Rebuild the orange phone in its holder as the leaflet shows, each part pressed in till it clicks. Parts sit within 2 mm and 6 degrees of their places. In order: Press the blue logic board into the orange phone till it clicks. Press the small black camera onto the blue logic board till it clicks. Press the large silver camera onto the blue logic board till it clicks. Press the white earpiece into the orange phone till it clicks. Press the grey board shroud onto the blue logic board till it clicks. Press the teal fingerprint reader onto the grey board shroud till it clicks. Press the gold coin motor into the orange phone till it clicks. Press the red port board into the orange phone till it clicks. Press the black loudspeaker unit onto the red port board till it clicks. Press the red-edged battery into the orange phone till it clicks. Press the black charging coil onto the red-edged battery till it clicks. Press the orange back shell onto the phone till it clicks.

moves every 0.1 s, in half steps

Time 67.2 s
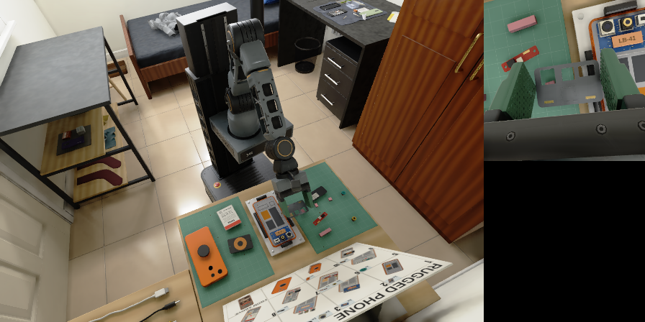C551 R528676336526570433407501464068e496589434

R441502420493496498500
R449506432494498500500
R467514454
R485520478
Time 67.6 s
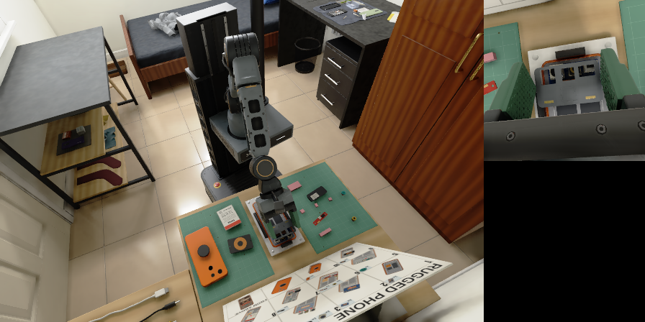C551 R518678322528568432408500462068e493594424

R498516492
hold
hold
hold
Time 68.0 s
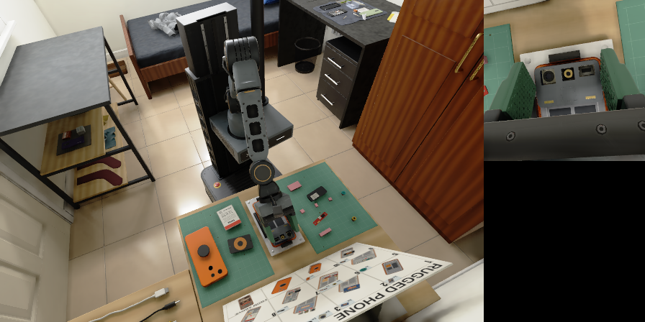C551 R517680321528567432407500462068e494595422

R500500500
R501502497
R501506497
R499510498
R500512500
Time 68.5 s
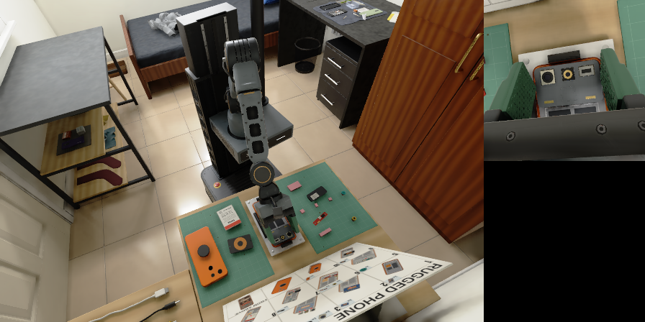C551 R517681321528567431407500462068e494595422

R501512497
R501516497
R501518497
R501520497
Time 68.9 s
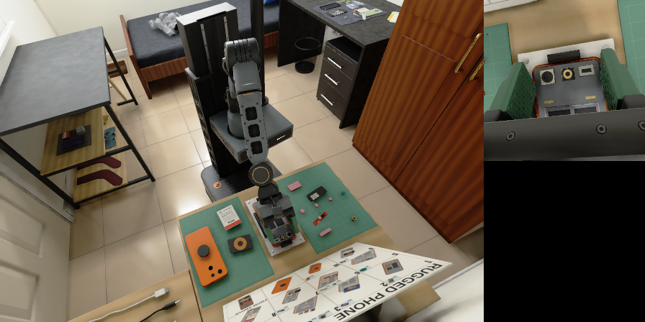C551 R517682321528567431407500462068e494595421

R501516497
R501510497
R500504500
R500498500
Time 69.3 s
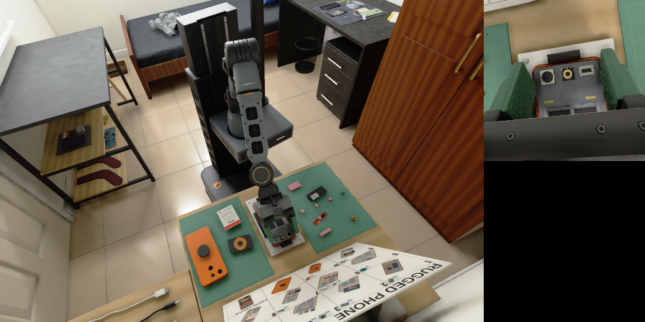C551 R517682321528567431407500462068e494595421

R500494500
hold
hold
hold
R500502500
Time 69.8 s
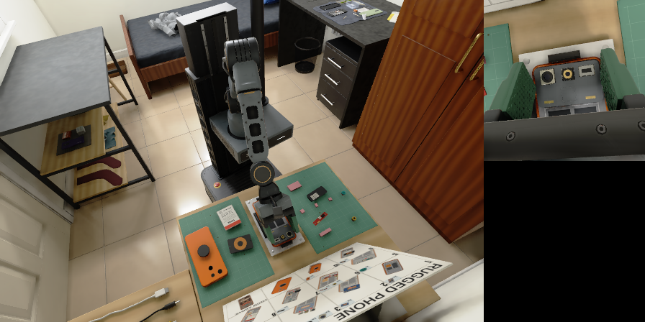C551 R517681321528567432407500462068e494595422

R500506500500500500510
R500506500500500500506
hold
hold
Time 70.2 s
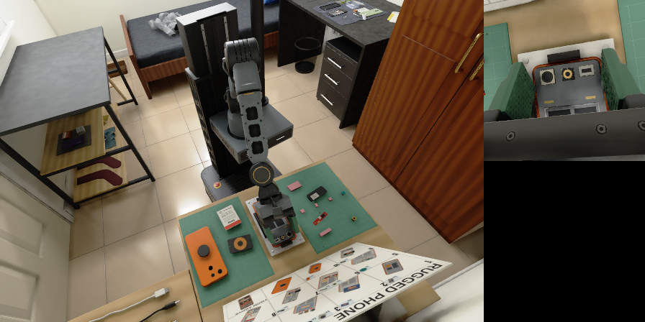C551 R517682321528567431407500462074e494595421

hold
hold
hold
hold
R503482501
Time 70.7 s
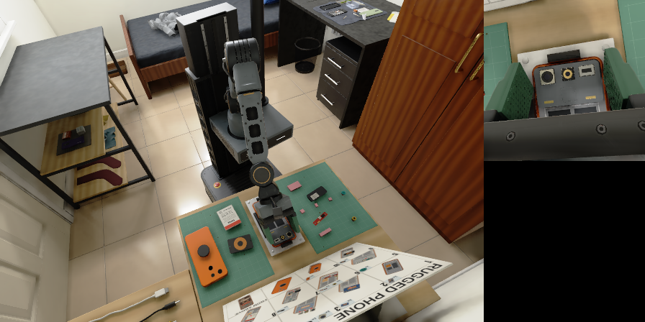C551 R517682321528567432407500462074e494595421

R511464507500500500460
R537462524500498500500
R563476541
R581488550
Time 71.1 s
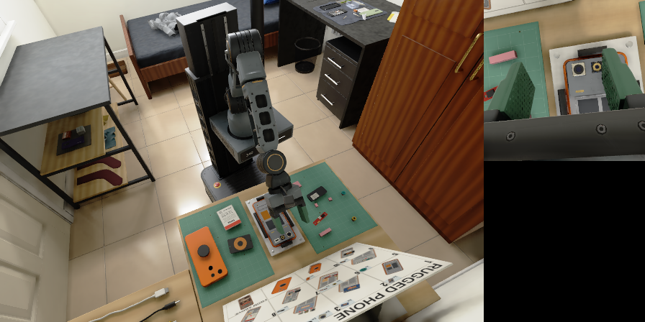C551 R527675327528567432408500462066e495592427

R586496555
R587500556500502500500
R587498556
R587500556500504500500
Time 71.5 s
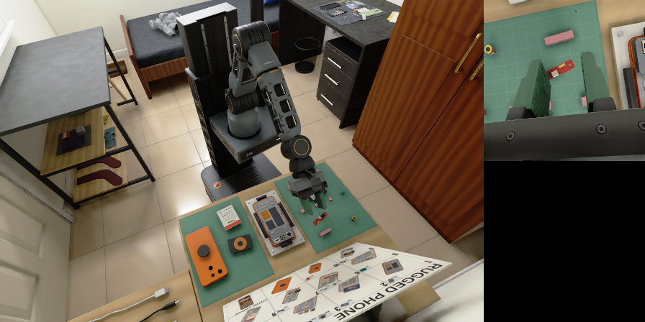C551 R545674339527568431407500463034e501590434

R587500556497504499500
R587500556
R585498555495498497500
R581500552
